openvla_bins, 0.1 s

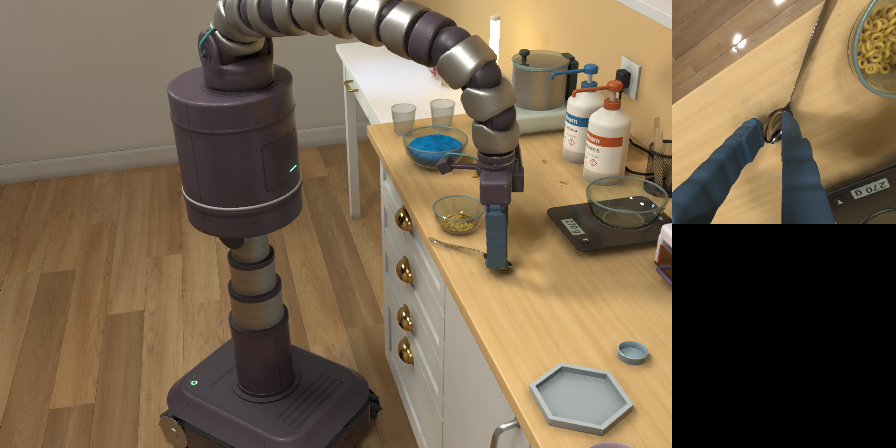R 298 54 1495, 11 87 48, 20 -50 85, 28. Camera 831, -5 -87 -50

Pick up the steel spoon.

128 125 126 129 135 133 62
